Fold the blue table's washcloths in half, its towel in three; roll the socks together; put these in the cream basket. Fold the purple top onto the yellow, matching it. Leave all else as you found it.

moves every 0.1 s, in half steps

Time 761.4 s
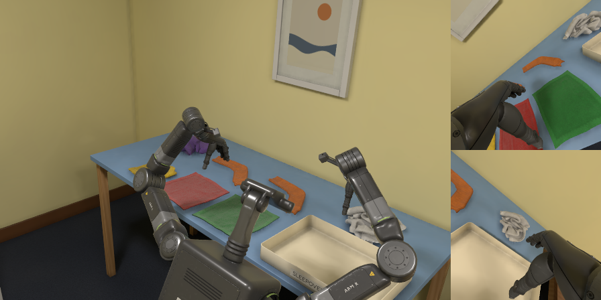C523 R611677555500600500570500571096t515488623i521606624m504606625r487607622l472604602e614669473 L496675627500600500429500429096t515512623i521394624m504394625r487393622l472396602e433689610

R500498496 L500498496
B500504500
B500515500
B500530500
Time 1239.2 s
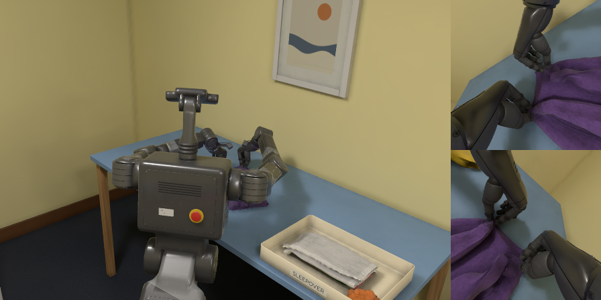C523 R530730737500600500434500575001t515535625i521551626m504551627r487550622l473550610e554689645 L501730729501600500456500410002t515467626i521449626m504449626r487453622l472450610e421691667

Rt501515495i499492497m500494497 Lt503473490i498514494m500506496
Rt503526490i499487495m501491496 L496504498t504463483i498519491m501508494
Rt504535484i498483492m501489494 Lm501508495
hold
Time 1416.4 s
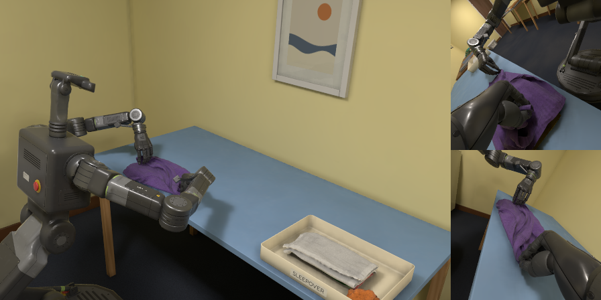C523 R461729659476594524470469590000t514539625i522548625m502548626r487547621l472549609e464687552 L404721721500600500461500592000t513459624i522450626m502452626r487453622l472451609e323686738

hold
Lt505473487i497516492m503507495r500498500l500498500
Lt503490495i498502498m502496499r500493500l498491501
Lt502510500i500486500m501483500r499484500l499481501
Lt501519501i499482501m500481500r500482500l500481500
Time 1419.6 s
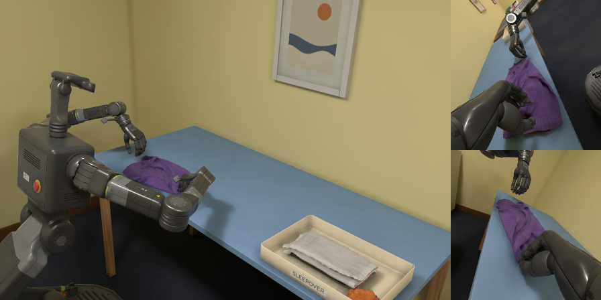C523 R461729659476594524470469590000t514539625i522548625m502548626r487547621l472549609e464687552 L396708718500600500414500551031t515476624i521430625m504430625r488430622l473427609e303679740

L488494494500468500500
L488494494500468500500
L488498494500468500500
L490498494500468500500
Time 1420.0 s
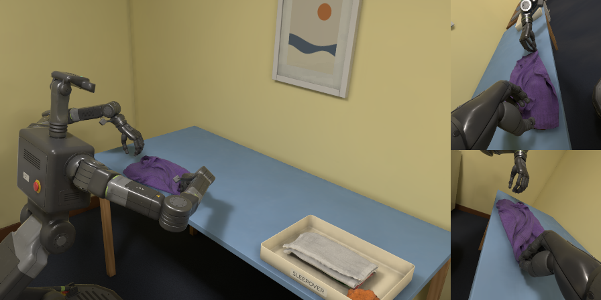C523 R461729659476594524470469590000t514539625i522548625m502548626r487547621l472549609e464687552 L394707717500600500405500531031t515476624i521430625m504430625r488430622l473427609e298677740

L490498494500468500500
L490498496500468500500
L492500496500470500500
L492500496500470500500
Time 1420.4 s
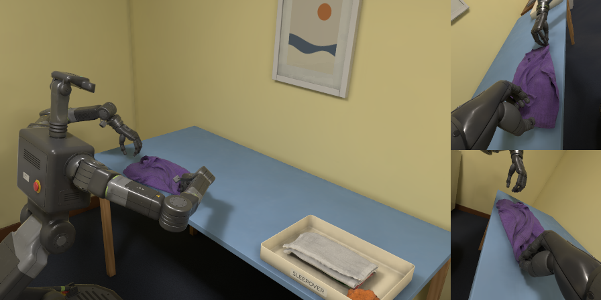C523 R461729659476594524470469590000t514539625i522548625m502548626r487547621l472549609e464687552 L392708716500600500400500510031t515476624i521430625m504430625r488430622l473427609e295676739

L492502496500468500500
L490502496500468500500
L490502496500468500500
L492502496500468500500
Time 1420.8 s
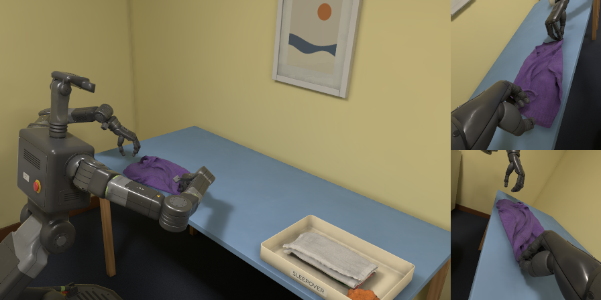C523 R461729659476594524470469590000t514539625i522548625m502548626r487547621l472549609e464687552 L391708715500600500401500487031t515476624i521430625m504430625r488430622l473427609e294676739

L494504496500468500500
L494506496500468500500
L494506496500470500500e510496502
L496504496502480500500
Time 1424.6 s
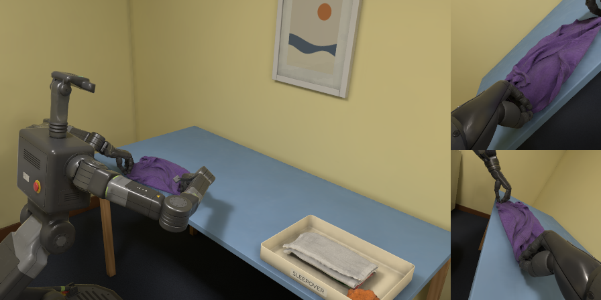C523 R461729659476594524470469590000t514539625i522548625m502548626r487547621l472549609e464687552 L389730711513599509417516446000t515462625i521448626m504446625r488450622l472443609e295689737

Lt500494500m500504501l500505500
Lt500493499m500504500l500505500
Lt500492499m500505500l500505500
Lt501492497i499505498m500502499
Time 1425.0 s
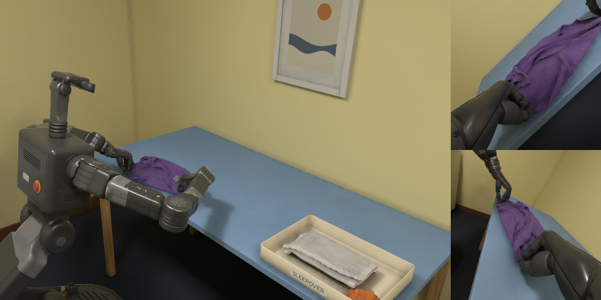C523 R461729659476594524470469590000t514539625i522548625m502548626r487547621l472549609e464687552 L389730711514599509417516446000t515460626i522451625m504450626r488453621l472449609e296689737

L498504500498498502500t502480492i498511495m501505497
Lt504469485i497517492m501508495
Lt505467483i498518491m501509495
hold
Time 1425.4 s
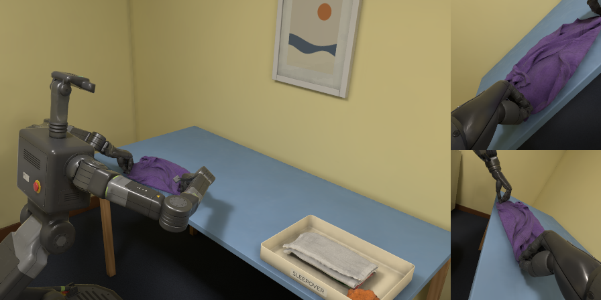C523 R461729659476594524470469590000t514539625i522548625m502548626r487547621l472549609e464688552 L389730711513599509418515446000t513454623i522452625m504451624r488453621l472451609e296689737

Lt506472485
Lt506473486
L498492502502500498500
L500478502502502496500
L502466506504502494500
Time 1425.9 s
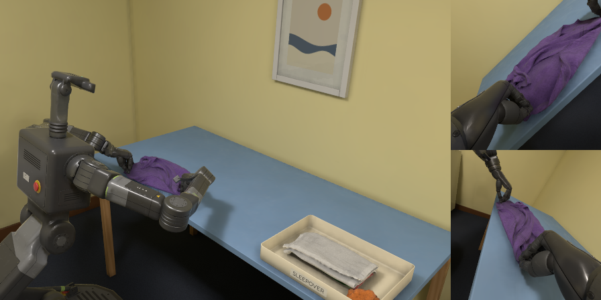C523 R461729659476594524470469590000t514539625i522548625m502548626r487547621l472549609e464687552 L389729712514599509418517446000t513453623i521451625m505450625r488453621l472451609e296688738

L504460508504500494500
L506462508506500492500
L508466510508500488500
L512470514510500484500
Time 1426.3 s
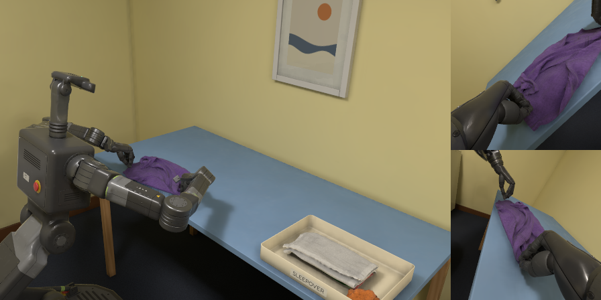C523 R461729659476594524470469590000t514539625i522548625m502548626r487547621l472549609e464687552 L391722713520597513418524447000t513453623i521451625m505450625r488453621l472451609e295686738

L514472518510500482500t503489496i499506497m500504498r500496500l500496500
L512480514508500486500
Lt503490496i499506497m500503498
Lt502493497i499505498m499502499
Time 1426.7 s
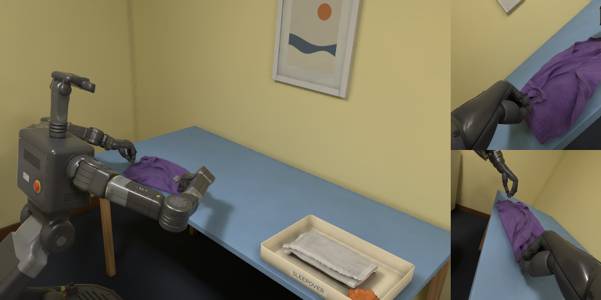C523 R461729659476594524470469590000t514539625i522548625m502548626r487547621l472549609e464687552 L394718716528594518421534449000t513453623i522449626m504449625r488450621l472447609e294686738

Lt501498498i500503499m499501499
Lt501502499i500501499m499500500
Lt501501499i500502499
L498498498i500501500
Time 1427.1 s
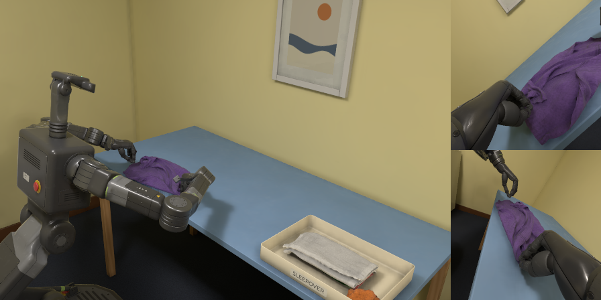C523 R461729659476594524470469590000t514539625i522548625m502548626r487547621l472549609e464687552 L394718716528594518421534449000t513455623i522449625m503449625r488449621l472447609e294686738

L500498490500500502500t501503501i501497501m500496501r500496501l499497501
L504498478498500504500t500514502i500488502m499490501r500492500l499489501
L506498470496500506500t500522501i500483501m499480502r500482500l499485501
L504500468494500508500t500520500i500487499m501481500r500485500l501484499e538496506
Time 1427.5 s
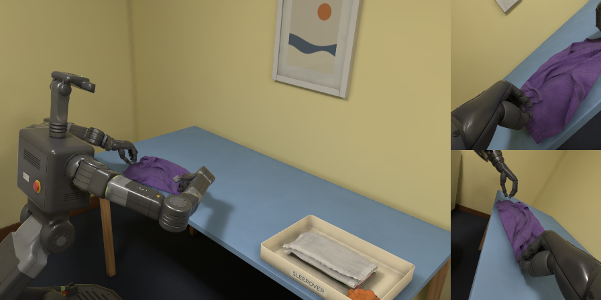C523 R461729659476594524470469590000t514539625i522548625m502548626r487547621l472549609e464687552 L395718713526595517420531448013t513467624i523439627m502439626r488441621l471437610e298687738

L502500470494500508500t501512500i499489499m501488499r500491500l501490499
L502502472494500508500r500494500l501494499
L500502476494500508500m501500500l500497500
L500502480496500508500
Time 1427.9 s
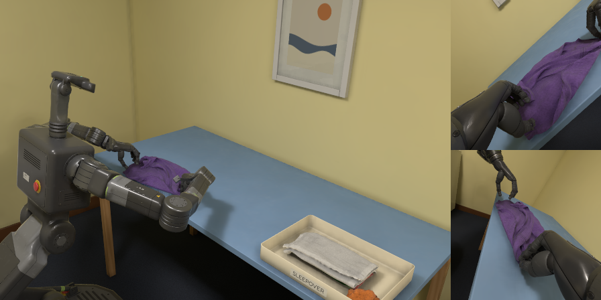C523 R461729659476594524470469590000t514539625i522548625m502548626r487547621l472549609e464687552 L395719707521597513419524447036t514479624i522428626m503428626r488429622l472427609e304687739

L500506482496500508500
L498512482496500506500t501499500i499501499m500501499
L496518484496500504500
L496522484498500504500
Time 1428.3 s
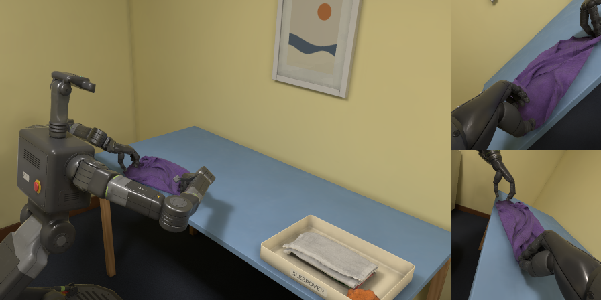C523 R461729659476594524470469590000t514539625i522548625m502548626r487547621l472549609e464687552 L395721704516598510418519446034t515478624i521429625m504429625r488428622l472426609e308688739

L496518490
hold
hold
hold
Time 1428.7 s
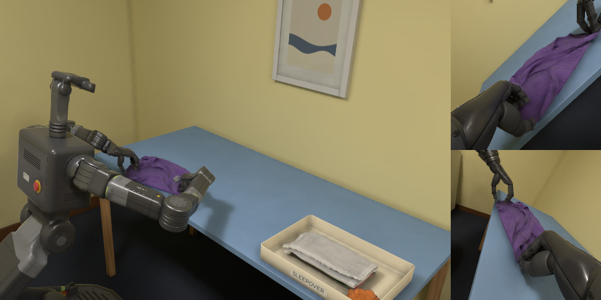C523 R461729659476594524470469590000t514539625i522548625m502548626r487547621l472549609e464687552 L395724703515598510418518446034t515478624i521429625m504429625r488428622l472426609e309690738

L498508500498502500500
L498520500
L498528500
L498526500
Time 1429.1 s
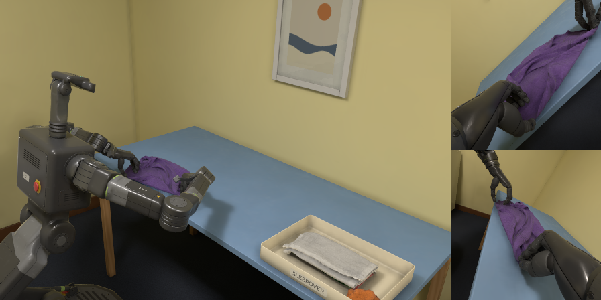C523 R461729659476594524470469590000t514539625i522548625m502548626r487547621l472549609e464687552 L395728703515598509417517447034t515478624i521429625m504429625r488428622l472426609e308691738

L498516500
hold
Li501499501m500499501
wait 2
Li500499500
L498502500t500496500i500505500m500504500r500504500l500505500
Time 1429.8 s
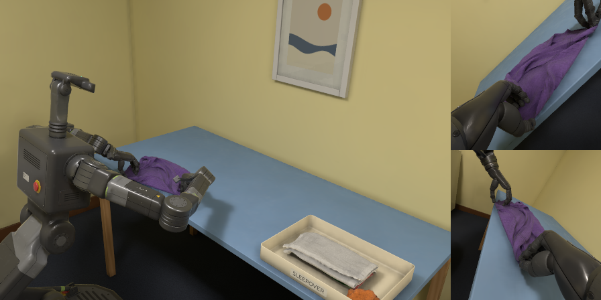C523 R461729659476594524470469590000t514539625i522548625m502548626r487547621l472549609e464687552 L395729703515598509417518447034t515478624i521429625m504429625r488428621l472426609e307693738

L500502500m500505500r500505500
L502504502498498502500t500496500i500505500m500505500r500505500l500505500
Lt500496500i500505500m500505500r500505500l500505500
L500502502i500505500m500504500r500505500l500505500
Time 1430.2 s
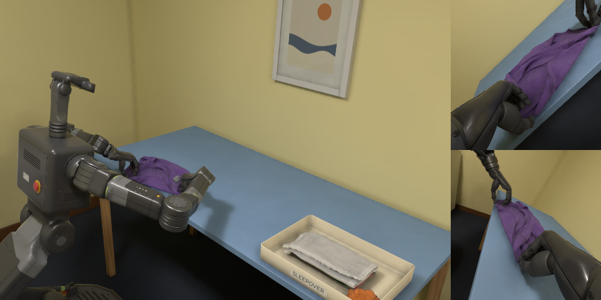C523 R461729659476594524470469590000t514539625i522548625m502548626r487547621l472549609e464687552 L395729703515599509418517446021t515473624i521437625m504436625r488435621l472433609e308693738

L500502502500500502500t500497500i500505500m500504500r500505500l500505500
L502504502t500496500i500505500m500504500r500505500l500506500
Lt500496500i500505500m500504500r500505500l500505500
L500504500498500502500t500496500i500505500m500504501r500505500l500506500
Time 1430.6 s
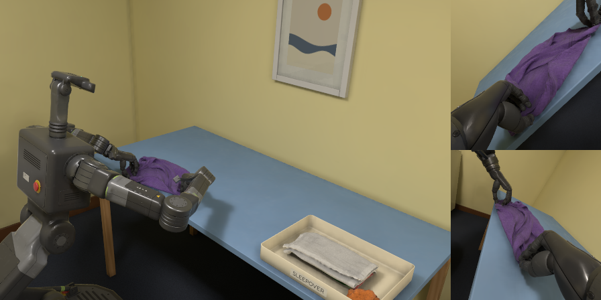C523 R461729659476594524470469590000t514539625i522548625m502548626r487547621l472549609e464687552 L396730703514599509417517446012t515469624i521442626m504442625r488441621l472440609e308693738

L500504502t500496500i500505500m500504501r500505500l500506500
L502504502t500496500i500506500m500504501r500505500l500506500
L500506502500498502500t500495500i500506499m500505500r500505500l500506500
L500506500t500495500i500506499m500505500r500505500l500506500
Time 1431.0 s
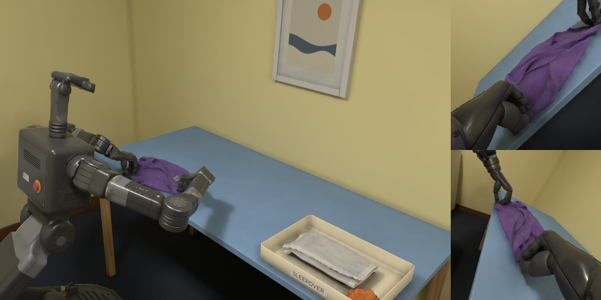C523 R461729659476594524470469590000t514539625i522548625m502548626r487547621l472549609e464687552 L397730704514599509418516446002t515465624i521448626m504448625r488447622l472447610e309693738

Lt500495500i500506499m500505500r500505500l500505500
L498504500498500502500t500494500m500505500r500505500
Lt500493500
Lt500492498i499505498m500502499
